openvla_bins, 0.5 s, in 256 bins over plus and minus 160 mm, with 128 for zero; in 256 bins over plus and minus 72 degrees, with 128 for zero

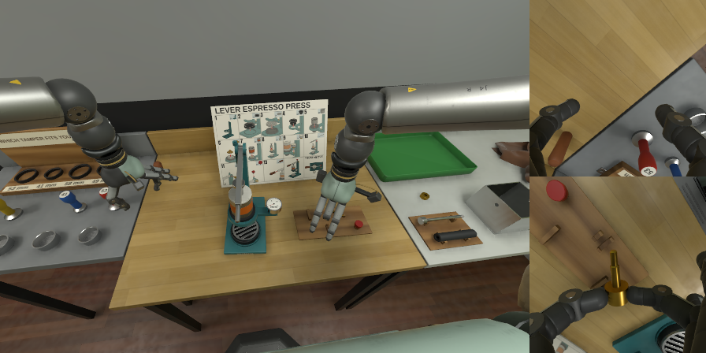R 186 97 602, 1 71 71, -48 62 -62, 15, tips 0 -18 129, 23 80 144, 0 15 131, -23 78 145. L -363 56 616, -1 65 76, -69 55 -48, 74, tips 0 47 145, 23 -102 129, 0 -45 146, -23 -101 131. Base. Camera 642, 0 -67 -74

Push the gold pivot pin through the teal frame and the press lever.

95 86 92 124 180 175 1 128 128 128 128 128 128 128 128 128 128 128 128 128 128 128 128 128 128 151 128 128 128 128 128 128 128 128 128 128 128 128 128 128 128
